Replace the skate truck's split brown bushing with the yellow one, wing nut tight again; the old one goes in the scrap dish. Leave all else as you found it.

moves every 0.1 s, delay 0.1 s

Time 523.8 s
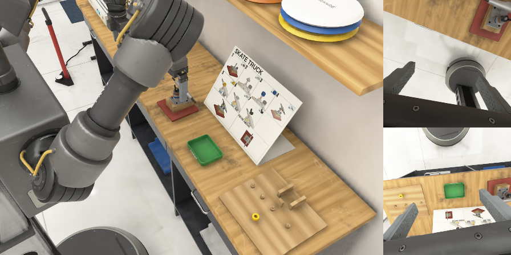C545 R484656443500600500442500581110e489570380 L429683545500600500558500419110e369606545

hold
B501500504
B502500514
B503500529
R499500502 L498500501 B505500544
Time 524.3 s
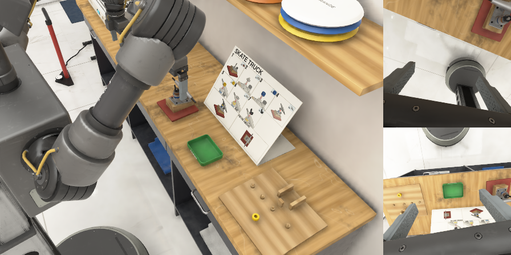C545 R483656447500600500438500579110e490570384 L424682547500600500562500421110e363606545

B507500557
L497501502 B509500565
R499500501 B509501572
B510501576
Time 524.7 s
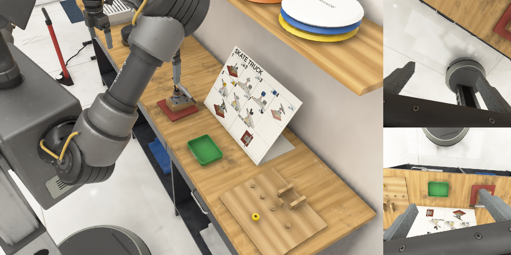C545 R475656464500600500427500568110e492570400 L401683554500600500573500432110e346606543

B510501576
B510501573
B508501568
B507500558
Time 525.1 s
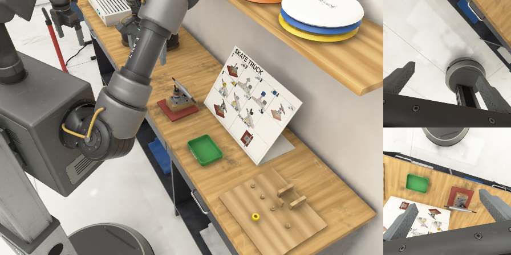C545 R461656486500600500414500551110e491570427 L369683558500600500586500449110e317606535

B506500548
B505500535
L502499499 B503500520
R502500499 L503499500
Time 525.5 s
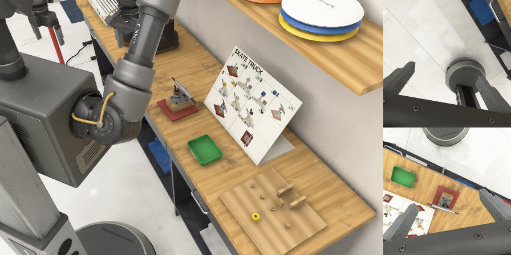C545 R450656497500600500408500539110e487570445 L349683556500600500592500461110e299606526

hold
hold
hold
hold
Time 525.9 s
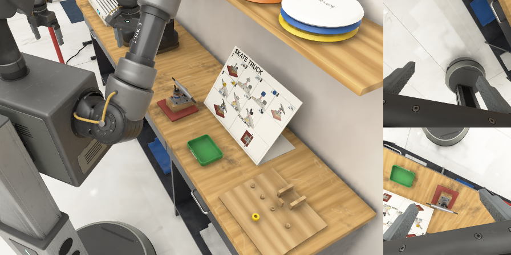C545 R450656497500600500408500539110e487570446 L350682556500600500592500461110e298606525

hold
hold
R501500499
hold
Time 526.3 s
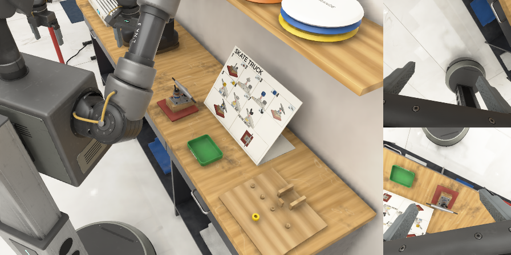C545 R450656497500600500408500539110e487570446 L350683556500600500592500461110e298606525

hold
L500500500
R500501501500501500500
R502504502500504500500
R505508505500509500494
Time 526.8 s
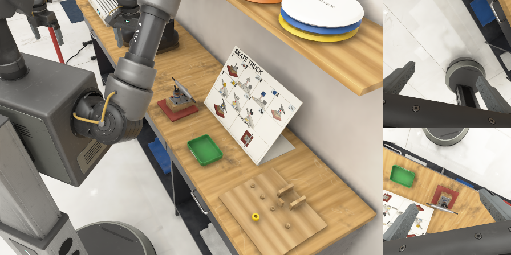C545 R450656497500600500408500539110e487570446 L350683556500600500592500461110e299606525

R508513508500514500500
R510516510500518500490
R511518511500520500500
R511518511500520500496
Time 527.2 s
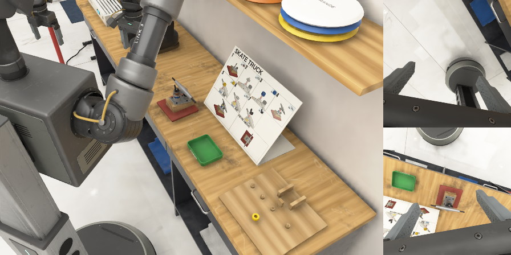C545 R453661501500600500418500558100e490575450 L350683556500600500592500461110e299606525

R511518511500520500500
R511518511500520500495
R511519511500521500500
R511519512500520500496
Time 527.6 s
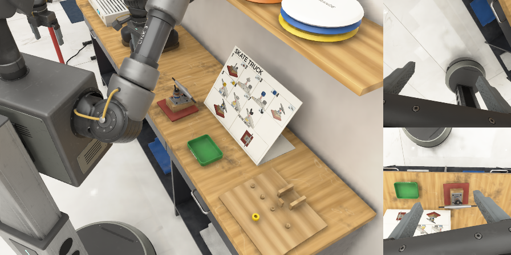C545 R458669505500600499438500578091e492581455 L350683556500600500592500461110e299606525

R511518512501520500500
R511518511501520500496
R510518511500520500500
R510519511500520500495
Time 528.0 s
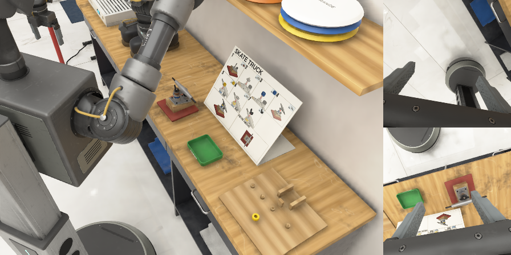C545 R462676510500600500462500593083e495587460 L350683556500600500592500461110e299606525

R511519512500521499500
R511519511500521499496
R511518511500520500500
R511518511501520500496
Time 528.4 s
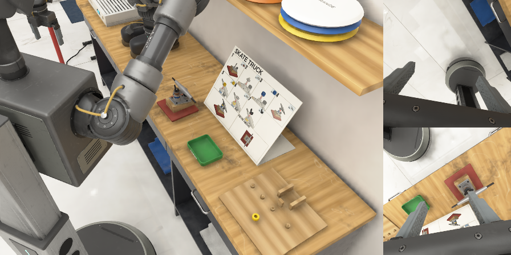C545 R466683514500600499487501599074e496592463 L350683556500600500592500461110e299606525

R511518511501520500500
R511519511500520500495
R511518512500521500500
R511519512500521500496
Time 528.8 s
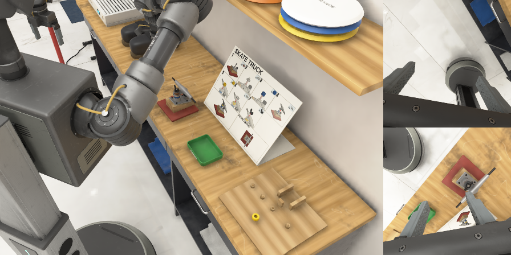C545 R470690519500600500515500599065e497600466 L350683556500600500592500461110e299606525

R510518512501520500500
R510518511500520499496
R511518511500520499500
R511519511500520500495
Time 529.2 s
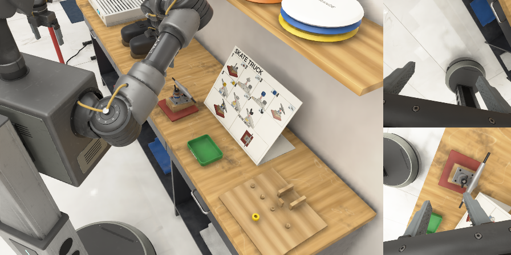C545 R475698523500600500543500591057e498607470 L350683556500600500592500461110e299606525

R511518512501520500500
R511519512501521500496
R511519511500521500500
R511520511500520500496
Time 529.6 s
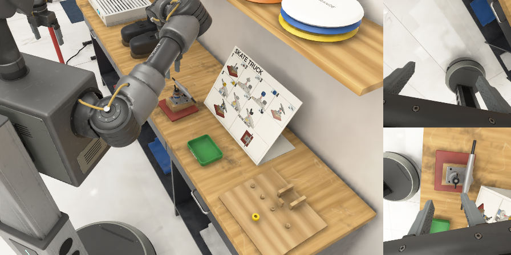C545 R479705528500600500566500575048e498615473 L350683556500600500592500461110e299606525

R510522511500519499500
R507524509501515499500
R504525505501509500500
R503520502500504500500
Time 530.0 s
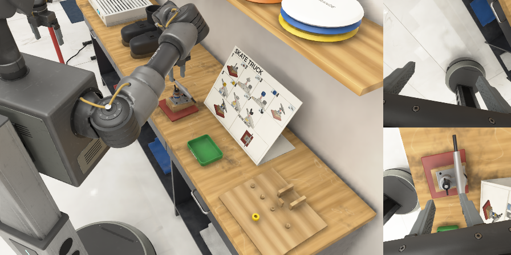C545 R483715533500600500584500554044e496625476 L350683556500600500592500461110e299606525

R502511500500502500500
hold
hold
hold
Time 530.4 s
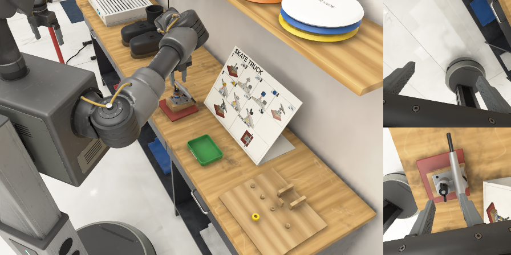C545 R483720533500600500586500552044e496627477 L350683556500600500592500461110e299606525

R497505501500500500503
R494512501
R494518501
R496519501500499500495
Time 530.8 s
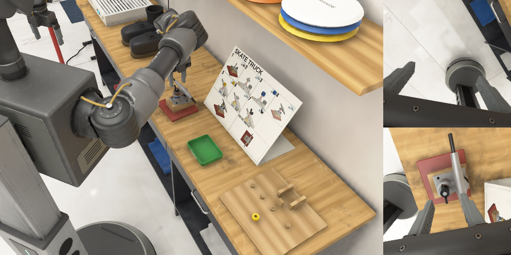C545 R482722533500600500586500552047e495629477 L350683556500600500592500461110e299606525

R498517500
R499513499
R500507500
R500503500
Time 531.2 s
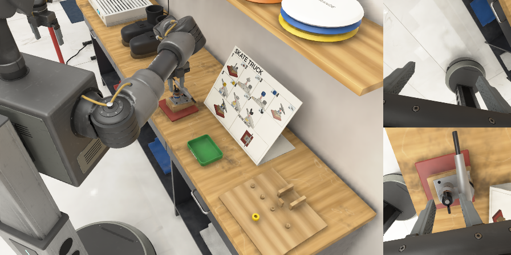C545 R481728533500600500585500552042e494633478 L350683556500600500592500461110e299606525

hold
R500499500500500500467
hold
hold
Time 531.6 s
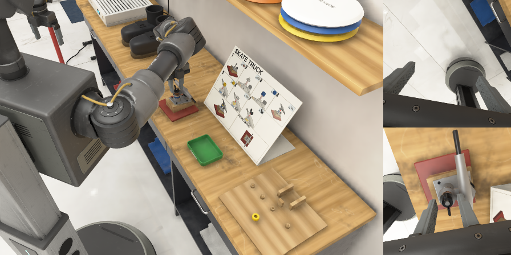C545 R481729533500600500585500552021e494634479 L350683556500600500592500461110e299606525

R500500499
R500500499500497500500
R500500499500477500500
R500500499500456500500
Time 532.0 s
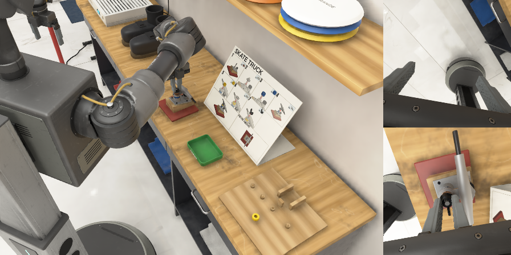C545 R481729533500600500585500553017e494634479 L350683556500600500592500461110e299606525

R500500499500442500500e499494500
R500500499500443500500e500499500
R500500500500463500500
R500500500500484500500
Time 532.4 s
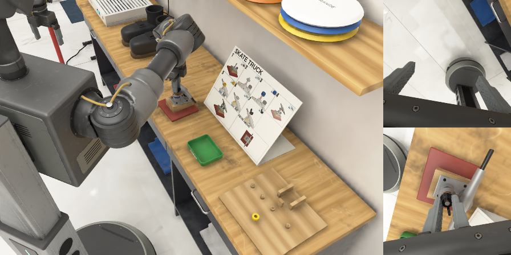C545 R481729533500600500525500597017e493631479 L350683556500600500592500461110e299606525

hold
hold
R500500500500500500525
hold
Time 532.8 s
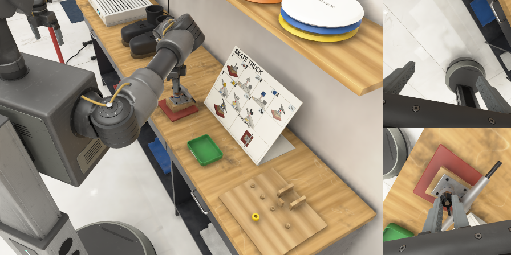C545 R481729533500600500519500598017e493631479 L350683556500600500592500461110e299606525

hold
hold
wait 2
R500499499
R500496498
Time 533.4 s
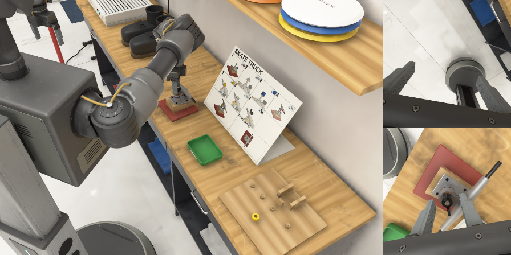C545 R481729533500600500519500598042e493631479 L350683556500600500592500461110e299606525

R499493497
R489494496500502500500
R479498494500503500500
R477500489500503500500
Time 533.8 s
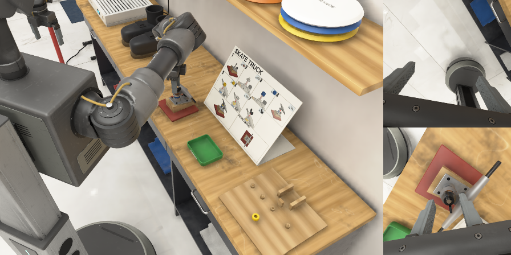C545 R480727532500600500520500598042e494630478 L350683556500600500592500461110e299606525

R484500483500503500500
R496499478500504500500
R506500476500504501500
R517500480499503501500
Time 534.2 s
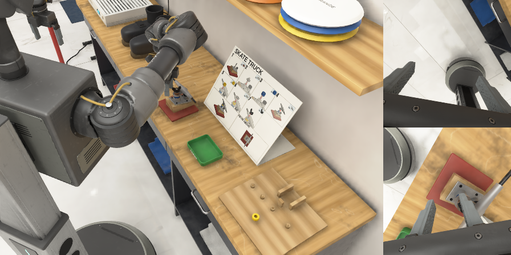C545 R473727527501600500524499597043e496629477 L350683557500600500592500461110e299606525

R524500488499503500500
R528499498499504500500
R525499507500504500500
R517499517500504500500
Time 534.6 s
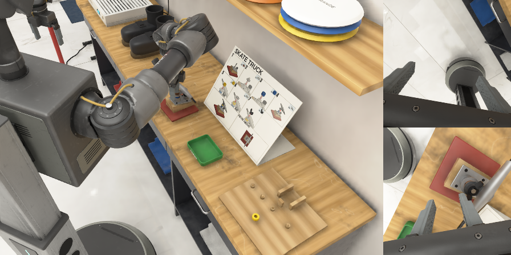C545 R483727522500600500530500596042e504628472 L350683556500600500592500461110e298606525

R507500522500504499500
R494500524500504499500
R483500521500503500500
R475500514500503500500
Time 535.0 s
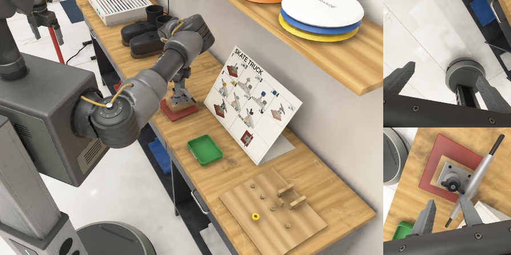C545 R484727530500600499535501594042e497631477 L350683556500600500592500461110e299606525

R472500506501503500500
R473500496501503500500
R480499487500503500500
R490499479500504500500
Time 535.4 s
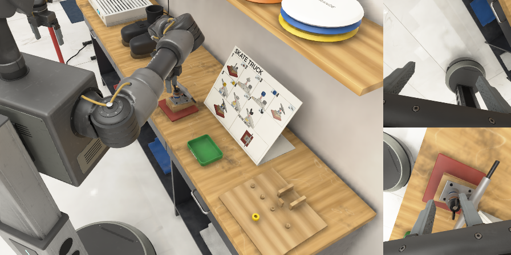C545 R474727531500600500539500592043e493631479 L350683557500600500592500461110e299606525

R501499476500504500500
R513500477500504500500
R521500483500503500500
R526500492500503500500
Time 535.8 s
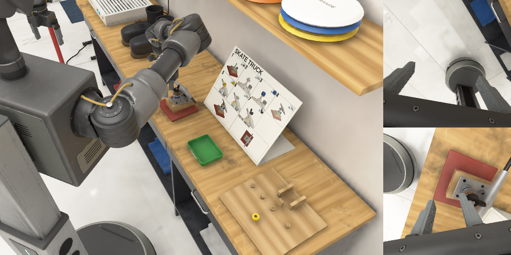C545 R475727523500600500543499590043e502630474 L350683556500600500592500461110e298606525

R527500501499504500500
R521500512499504500500
R512500520500504500500
R500500524500503500500
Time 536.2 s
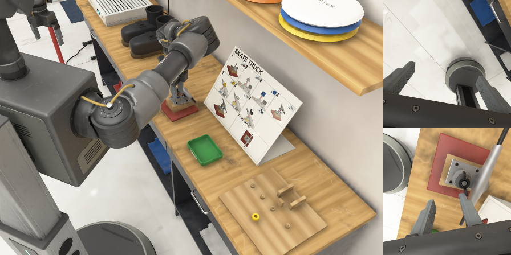C545 R483727524500600500547500588042e504630473 L350682556500600500592500461110e298606525

R489499524500503500500
R479499519500504500500
R474499513501504499500
R472500502501503500500
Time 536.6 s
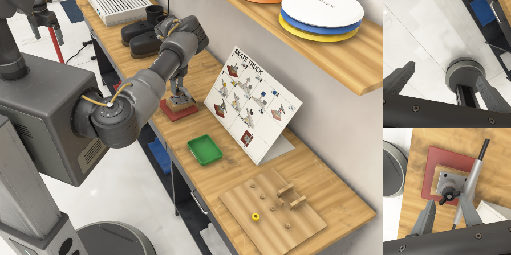C545 R481727532500600499551501586042e495632478 L350683556500600500592500461110e299606525

R476500492501503500500
R485500482500503500500
R495499477500503500500
R508499475500504500500
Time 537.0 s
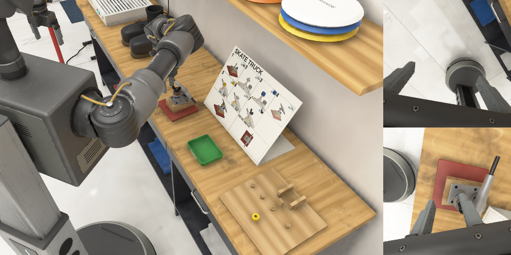C545 R471727529500600500556500583043e496632478 L350683557500600500592500461110e299606525

R517499478500504501500
R524500486499504500500
R526500495499504500500
R523500507500504500500
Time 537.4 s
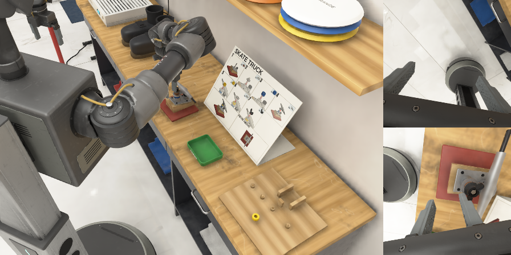C545 R478726522500600500560500580042e504631473 L350683556500600500592500461110e298606525

R517500516500504500500
R506500523500503500500
R495500526500503500500
R484500523500503500500
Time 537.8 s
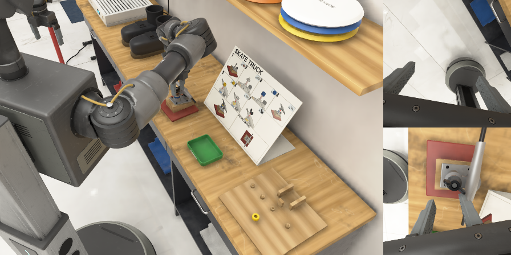C545 R483726529500600500564500577042e499633476 L350683556500600500592500461110e299606525

R477500518500504499500
R473499508501504499500
R475499498501503500500
R482499486501503500500
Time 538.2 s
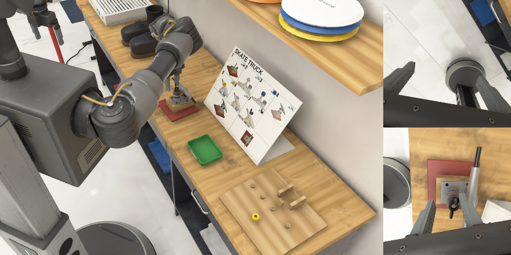C545 R476726534500600500567500574043e491634480 L350683557500600500592500461110e299606525

R490499479500503501500
R501499475500503500500
R511500476500503500500
R520500481500504500500
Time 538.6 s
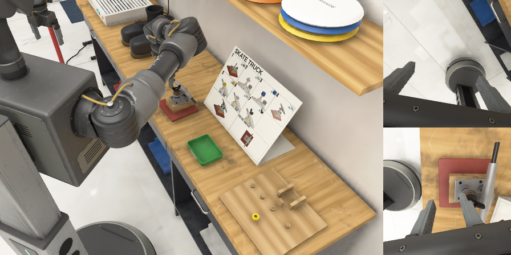C545 R471726528500600500570500571042e497633477 L350683556500600500592500461110e299606525

R525500489499504501500
R525499501499504500500
R521500512499504500500
R510500521500504500500
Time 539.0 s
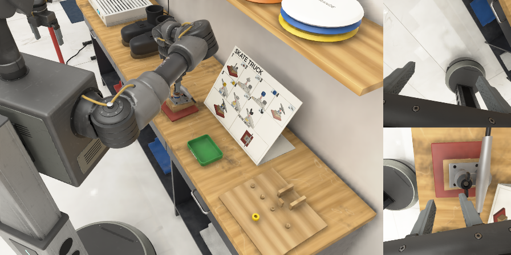C545 R480726524500600500574500567042e503633473 L350682556500600500592500461110e298606525

R501500525500504500500
R490500525500503499500
R485500522501503499500
R493501511
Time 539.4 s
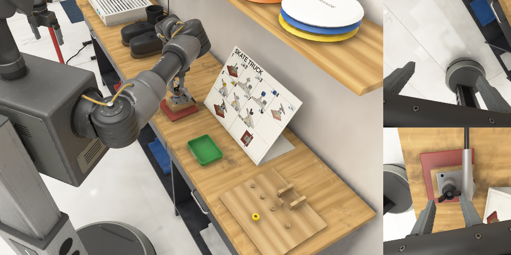C545 R480726533500600499577501563042e494635479 L350683556500600500592500461110e299606525

R507502499
R512502494
R507501496
hold
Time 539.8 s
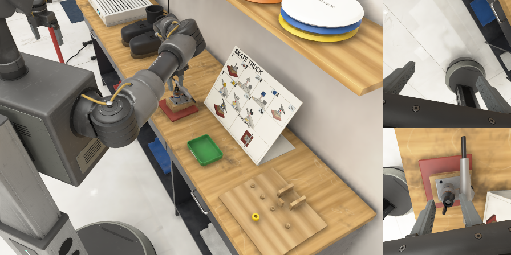C545 R481727533500600500578500563042e496635478 L350683556500600500592500461110e298606525

hold
hold
hold
R501502499
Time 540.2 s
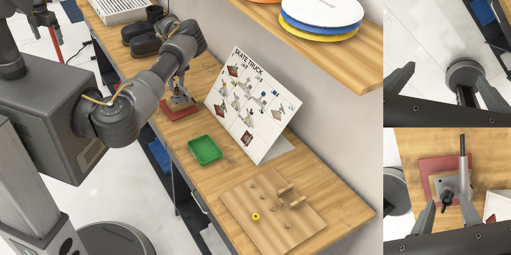C545 R481727534500600500578500563042e496635478 L349683556500600500592500461110e299606525

R501504499500500500466
hold
hold
hold
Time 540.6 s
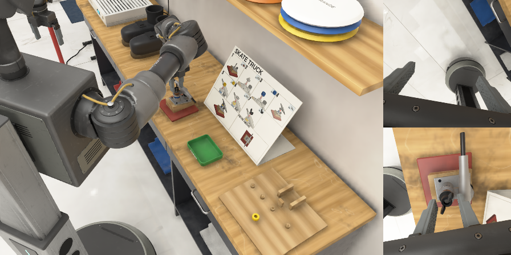C545 R481728533500600500578500563022e496636478 L350683556500600500592500461110e299606525

hold
R500500500
R500500500500497500500
R500500500500477500500
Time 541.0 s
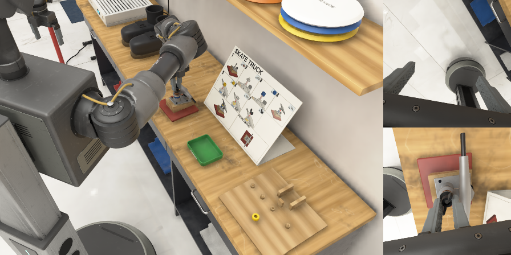C545 R481728533500600500577500563018e495636478 L350683556500600500592500461110e299606525

R500499500500455500500
R500499500500443500500
R500498500500444500500
R500493499500463500500
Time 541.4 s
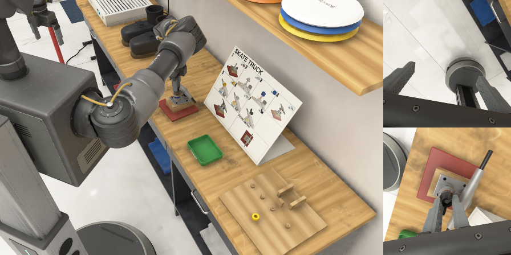C545 R481728533500600500520500598018e494631478 L350683556500600500592500461110e299606525

R500489499500485500500
R501491500
R500496500
hold
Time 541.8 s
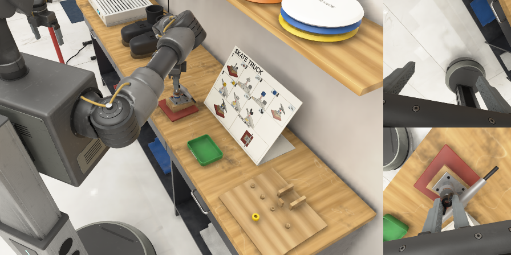C545 R481725533500600500507500600018e494628478 L350683556500600500592500461110e299606525

hold
R502494497500502500500
R504489493500505500500
R508490486500511500500
R510496480499516500500
